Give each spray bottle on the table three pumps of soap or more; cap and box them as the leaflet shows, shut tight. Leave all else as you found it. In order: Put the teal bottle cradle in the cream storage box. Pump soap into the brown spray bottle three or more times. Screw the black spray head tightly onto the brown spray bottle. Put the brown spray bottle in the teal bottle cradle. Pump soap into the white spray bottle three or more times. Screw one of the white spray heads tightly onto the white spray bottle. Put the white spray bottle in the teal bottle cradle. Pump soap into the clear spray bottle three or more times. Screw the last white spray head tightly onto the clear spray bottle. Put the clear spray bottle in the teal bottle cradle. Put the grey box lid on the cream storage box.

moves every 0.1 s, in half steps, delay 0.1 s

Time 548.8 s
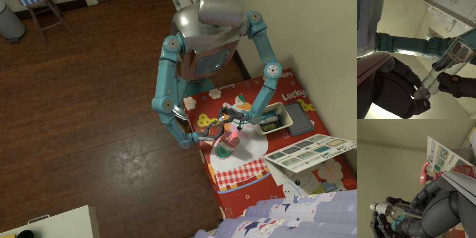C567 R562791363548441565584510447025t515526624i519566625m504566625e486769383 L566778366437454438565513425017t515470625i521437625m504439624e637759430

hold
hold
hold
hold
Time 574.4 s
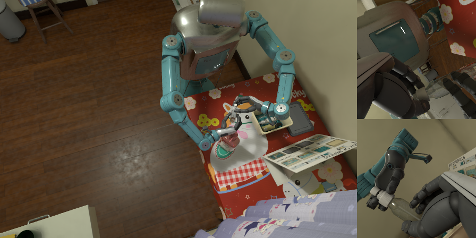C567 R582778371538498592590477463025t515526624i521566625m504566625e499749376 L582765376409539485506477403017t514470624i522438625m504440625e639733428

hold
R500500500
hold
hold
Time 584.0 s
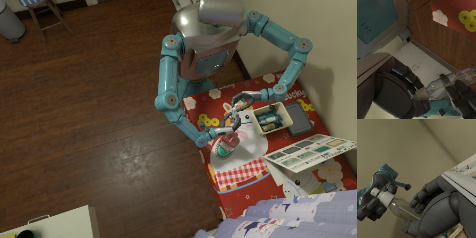C567 R582778371550497586583472451025t516526624i521566625m504566625e492750377 L582765377426525438555471422018t515471624i521438625m504440625e666736448

hold
hold
hold
hold
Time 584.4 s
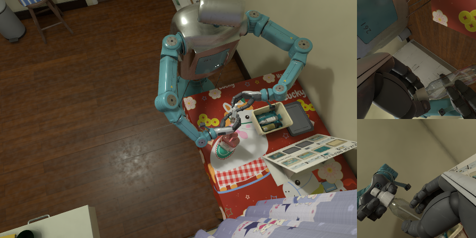C567 R582778371550497586583472451025t516526624i521566625m504566625e492750377 L582765377426525438555471422018t515471624i521438625m504440625e666736448

hold
hold
hold
hold
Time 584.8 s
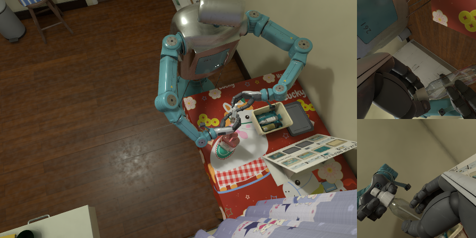C567 R582778371550497586583472451025t516526624i521566625m504566625e492750377 L582765377426525438555471422018t515471624i521438625m504440625e666736448

hold
hold
hold
hold
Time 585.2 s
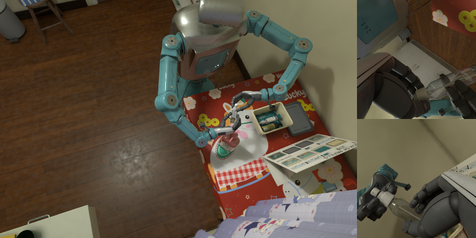C567 R582778371550497586583472451025t516526624i521566625m504566625e492750377 L582765377426525438555471422018t515471624i521438625m504440625e666736448

hold
Lt503485496i500513495
hold
hold
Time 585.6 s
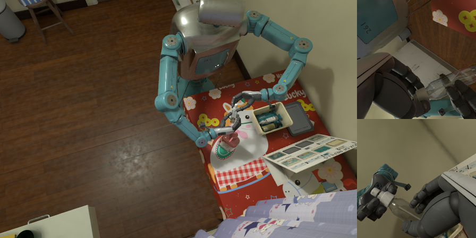C567 R582778371550497586583472451025t516526624i521566625m504566625e492750377 L582765377426525438555471422018t515471624i521438625m504440625e666736448

Rt500518495
hold
hold
hold
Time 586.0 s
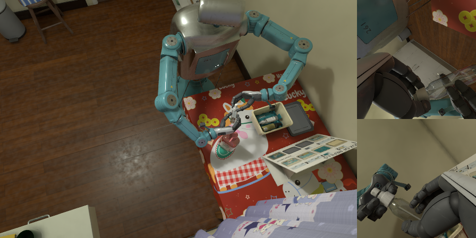C567 R582778371550497586583472451025t515526624i521566625m504566625e492750377 L582765377426525438555471422018t516472624i521438625m504440625e666736448

hold
hold
hold
hold
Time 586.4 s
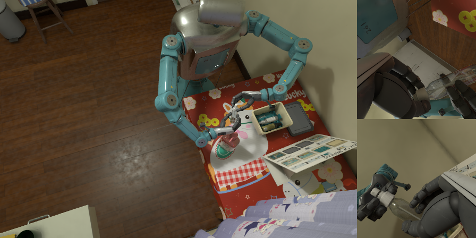C567 R582778371550497586583472451025t515526624i521566625m504566625e492750377 L582765377426525438555471422018t516472624i521438625m504440625e666736448

hold
hold
hold
hold
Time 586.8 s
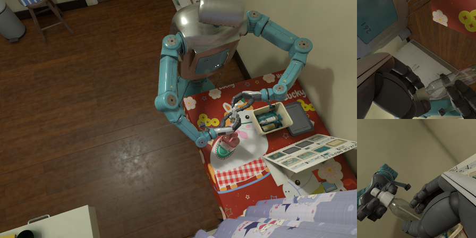C567 R582778371550497586583472451025t515526624i521566625m504566625e492750377 L582765377426525438555471422018t516472624i521438625m504440625e666736448

hold
hold
hold
hold
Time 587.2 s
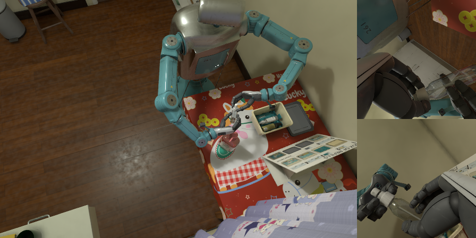C567 R582778371550497586583472451025t515526624i521566625m504566625e492750377 L582765377426525438555471422018t516472624i521438625m504440625e666736448

hold
hold
hold
hold
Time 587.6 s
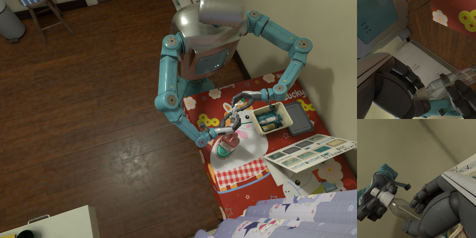C567 R582778371550497586583472451025t515526624i521566625m504566625e492750377 L582765377426525438555471422018t516472624i521438625m504440625e666736448

hold
Rt501526491i499482494m501493498
Rt501528490i499481493m501492497
hold
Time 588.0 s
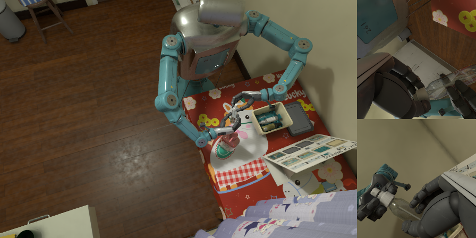C567 R582778371550497586583472451025t515527624i521566625m504566625e492750377 L582765377426525438555471422018t516472624i521438625m504440625e666736448

Rm500492497
hold
hold
L503500497501514496500t504477493i499518493m500507497
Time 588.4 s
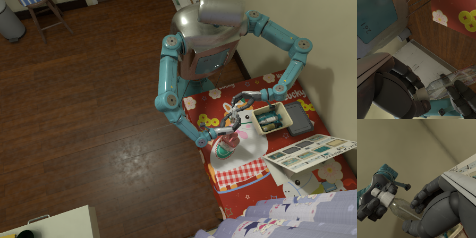C567 R582778371550497586583472451024t515527624i520566625m505566625e492750377 L582765377426525438555471422017t516472624i521438625m504440625e666736448

L505500495504530491500t504476492i499519492m500508496
L505498493504538489500t504474491i498521491m500510496
L503498493504538489500
L503498493504538489500t504474491m501508497
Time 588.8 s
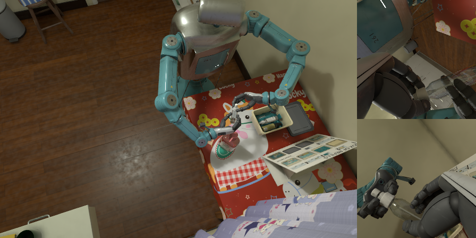C567 R582778371551497586583472451024t515527624i520566625m504566625e492750377 L583765377417530452540470413016t516471624i521438625m504441625e660735442

L501498494506538489500
L500500492506538489500i502522491
L501500494504534489500
R500498500 L502500498502522491500
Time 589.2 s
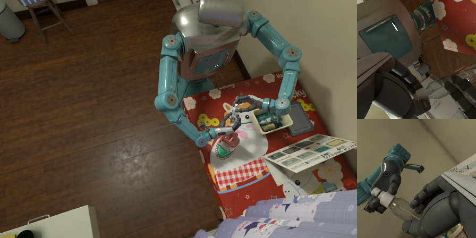C567 R582778371551497586582472450024t515527624i520566625m504566625e492750377 L583765377410538477512471405016t516471624i519438625m504441625e645734431

hold
hold
L502502500500500500500
hold
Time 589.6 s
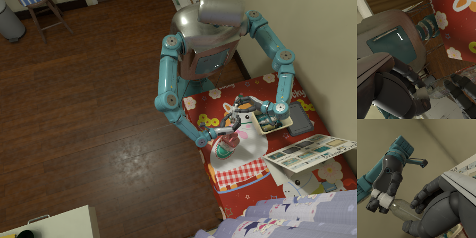C567 R582778371551497586582472450024t514527624i520566625m504566625e492750377 L583765377410541486502472404016t516470624i524438625m505441625e639733428

R500498500498492500500 L502500498502506498500
R502498500498482502500 L501500496501516496500
R502500502497480505500 L499500496501518496500
R500500502 L500502500501510496500
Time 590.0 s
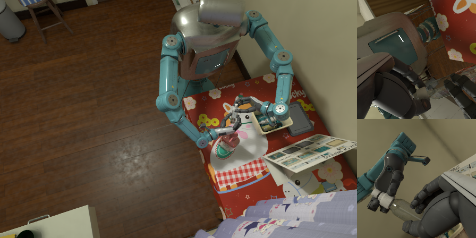C567 R582778371547498588585473455024t514527624i519566625m505565625e495750376 L583765376410542491497472404016t516470624i524438625m505441625e634734426

hold
R500498500500498500500i501481494m500494498
Rt504528490 L502500500
R500500500
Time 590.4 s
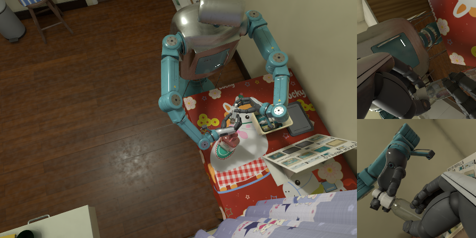C567 R582778371542499591587474459023t513527624i520566625m505565624e497750376 L583765377410543495492472404016t515470624i524439625m505441625e630734425

Lt505476492i496520492
L502500500500496502500t506478493i496519492
L502500500500494502500t506480494i497518493m500508496
L502500502500496502500t505481494i499517493m500507496
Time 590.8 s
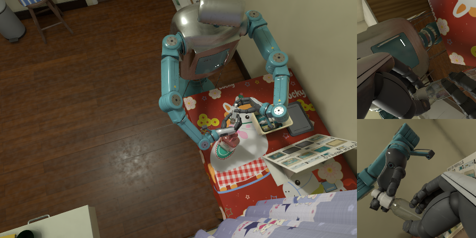C567 R582778371542499591587474459023t514527624i521566625m505565625e497750376 L583765376410543494493472404016t515471624i521438625m505441625e630734425

Lt505482495m500507497
Lm500506497
Lt505483495
Li499516494
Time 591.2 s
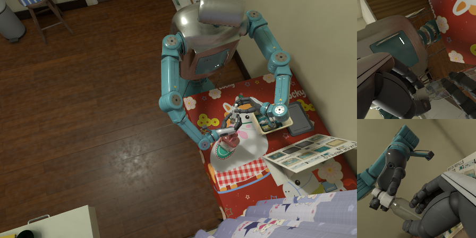C567 R582778371542499591587474459023t514528624i521566625m505565625e497750376 L583765376410542492495472404017t516471624i521439625m504441625e633734425

R500498500498494500500 Lt505476492i499520492m501508497
R502498500499482504500 L500500500500502498500t505474491i499521491m501508496
R504498499500474508500 L502500500502504498500i498522490
R504500499498472509500t505527490m500494499 L502502500502504498500m500509496
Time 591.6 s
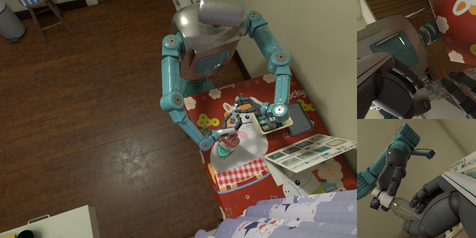C567 R582778371537500593590475464023t514528624i521566625m505565625e500750377 L583765376410542493495472404016t516471624i522439625m504441625e632734425

R502500500497478507500 L500502502502504500500
hold
R498498500500496500500
R498498498
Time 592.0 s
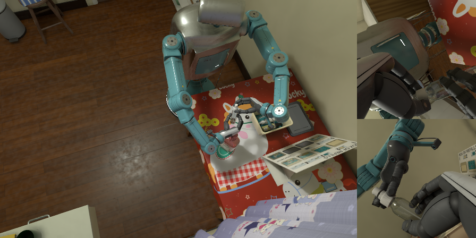C567 R582778371524502597595480477023t515527624i522566625m505564625e509752378 L583765376410543494493472404016t516471624i516439625m504442625e630734425

hold
hold
L500502502500498500500t504475491i504520492m501507496
L500502502500496502500t504477492i504518493m501506497
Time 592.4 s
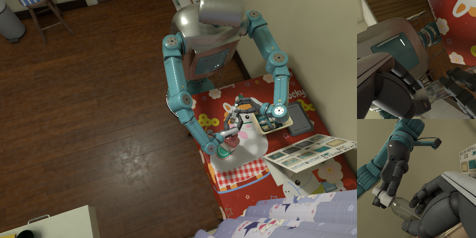C567 R582778371523502597595480478023t515527624i522566625m505564625e509752378 L583765376410543494493472404016t516471624i516439625m504442625e630734425

L501500504500496502500t503479493m501505497
Lt503481494i502517494
L500500502502500500500t503482495i501516494
Lt503483495i501517494
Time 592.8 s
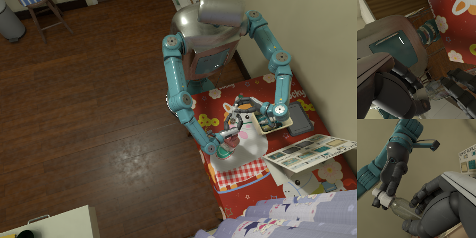C567 R582778371524502597595480477023t515528624i522566625m504564625e509752378 L583765376410542491496471404017t515471624i520438625m504441625e634734426

hold
R500500500498492502500 L502502500500504500500t504477492i499521491m500508496
R502500500497480507500 L502502500502506498500t504475492i498522491m500509496
R504500501498474509500 L500502500502506498500t504475491i497522490
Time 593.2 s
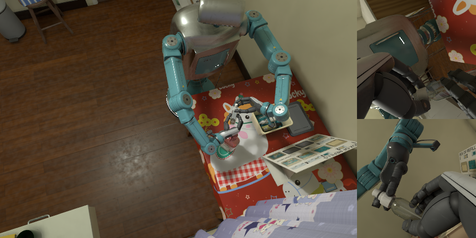C567 R582778371522502598596480479022t515528624i522566625m504564625e511753378 L583765376410542492495472404016t515471624i522438626m504440625e633734426

R503498503499482506500 Lm501510495
hold
Lt504482495i503518493m501507496
Lt504479493i504519492m501508496
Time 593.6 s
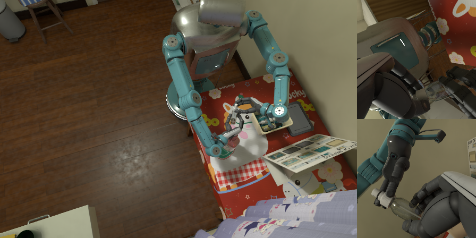C567 R582778371511504599598484490023t515528624i522566625m504564625e522758382 L583765376410543494493472404017t515471624i516438625m504441626e630734425

Lt504476492i503521491m500509496
Lt504474491i499522491m500510495
Li498521491
hold
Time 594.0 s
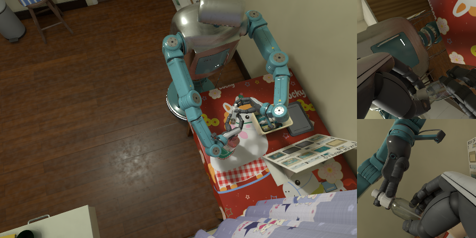C567 R582778371511504599598484490022t514528624i522566625m504564625e522758382 L583765376410543494493472404016t515471624i522439625m504440626e630734425

Lt504476492m501509495
L500500502500498500500t504479493i499519492
L500500502500496502500t504480494i499518493m501508496
Lt504481495i498517493
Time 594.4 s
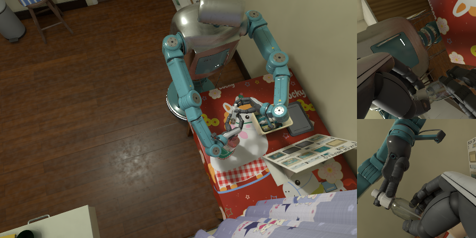C567 R582778371511504599598484490022t514528624i522566625m504564625e522758382 L583765376410543493494472404016t515471624i522439625m504440626e631734425

Lt503482495m500507496
Rt506527490i498480493 Lt503483495i498516493
Lt503484496i500515494m500506497
Lt503487497i500513495m501505498
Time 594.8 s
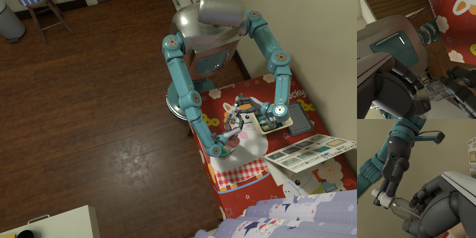C567 R582778371511504599598484490022t515528624i521566625m504564625e522758382 L583765376410542492496472404017t515472624i520439625m504441625e633734426

Lt502489498i500511496m501504498
hold
hold
hold
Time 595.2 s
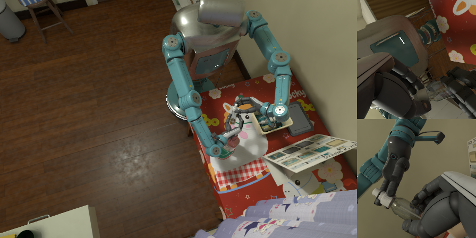C567 R582778371511504599598484490022t515528624i520566625m504564625e522758382 L583765376410542492495472404018t516472624i521439625m504440626e633734426

hold
L500502500500500500500
hold
Lt502487497i500512496
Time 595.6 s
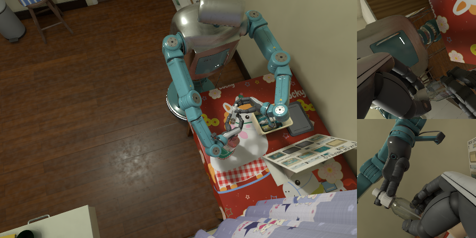C567 R582778371510504599598484490022t515528624i520566625m504564625e522758382 L583765376410542492496472404018t516472625i521439625m504441626e633734426

Lt502486496i499513495m500505497
Lt503484496i499514495
Lt503483495i499515494m500506497
hold
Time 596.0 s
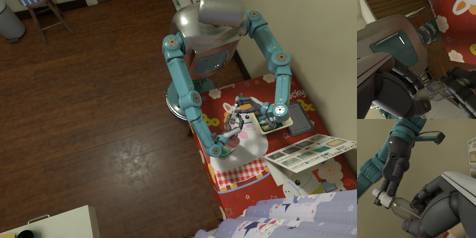C567 R582778371510504599598484490022t515528624i520566625m504564625e522758382 L583765376409542492496472404017t516472624i521439625m504440625e633734426

hold
hold
hold
hold
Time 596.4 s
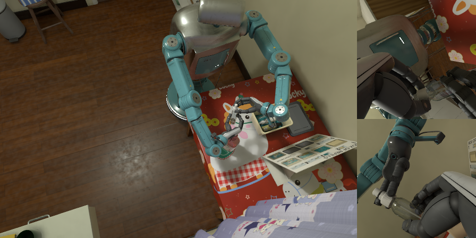C567 R582778371510504599598484490022t515528624i520566625m504564625e522758382 L583765376409542492496472404017t516471624i521439625m504440625e633734426

hold
hold
Rt504527490m500495498
hold
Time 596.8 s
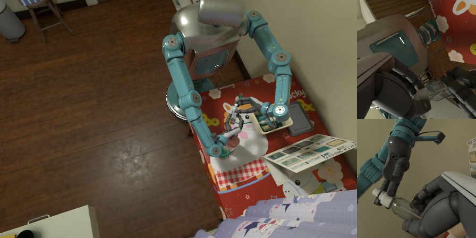C567 R582778371510504599598484490022t515528624i520566625m504564625e522758382 L583765376409542492496472404017t516471624i521439625m504440625e633734426

hold
hold
hold
hold
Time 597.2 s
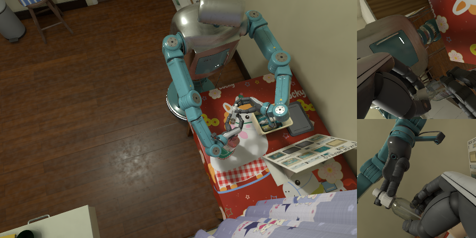C567 R582778371511504599598484490022t515528624i520566625m504564625e522758382 L583765376409542492496472404017t516471624i521439625m504440625e633734426

hold
hold
hold
Rt504526490i500481494
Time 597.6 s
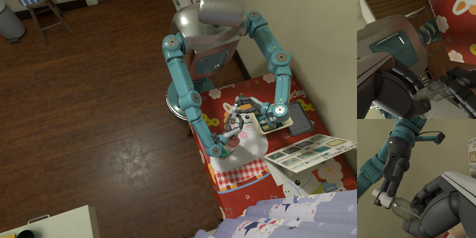C567 R582778371510504599598484490022t515528624i520566625m504564625e522758382 L583765376409542492496472404017t516471624i521439625m504440625e633734426

Rt502513497i500491498m500498499 Lt503481495i499517493m500507497
Rt500499500i499500500m500501500 Lt503480494
Ri500501500 Li499518493
Rt500499500i500502500m500502500 Lm501507497
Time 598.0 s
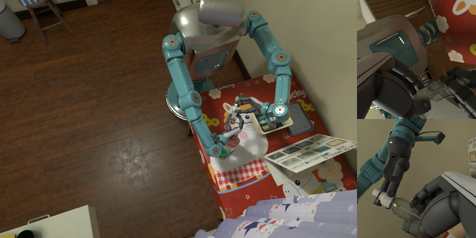C567 R582778371510504599598484490024t514526624i520567625m504565625e522758382 L583765376410542492496472404017t516472624i522439625m504441625e633734426

Rt501499500i500502500m500503500 L498500502t503482495i498516494m501506497
Rt501498500i500503500m500504500 Lt503486496i498512495m501504498
Rt501491499i500509500m500509500
Rt501488499i501510500m500511500
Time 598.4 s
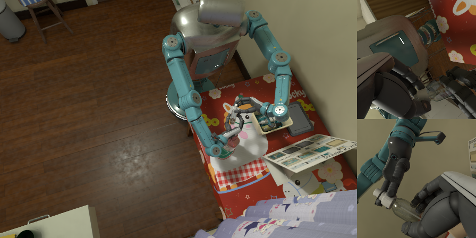C567 R582778371510504599598484491029t514524624i520569625m504568625e522758382 L583765377410542492496472404017t516472624i521440625m504441625e633734426

Rt501491500i501507500
Rt500497500
hold
hold
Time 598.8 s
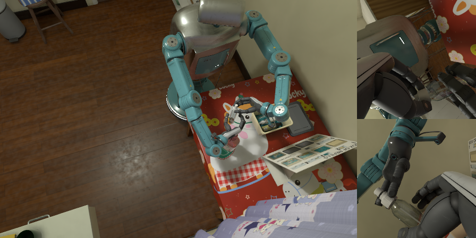C567 R582778371510504599598484491050t515514624i521578625m504578625e522758382 L583765377410542492495472404017t516473625i521440625m504442625e633734426

hold
hold
hold
hold
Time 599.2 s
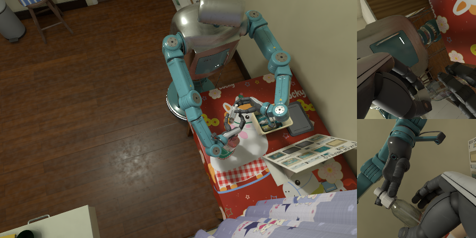C567 R582778371510504599598484491049t515515624i521578625m504578625e522758382 L583765377410542492495472404017t516473625i521440625m504442625e633734426

hold
hold
hold
hold
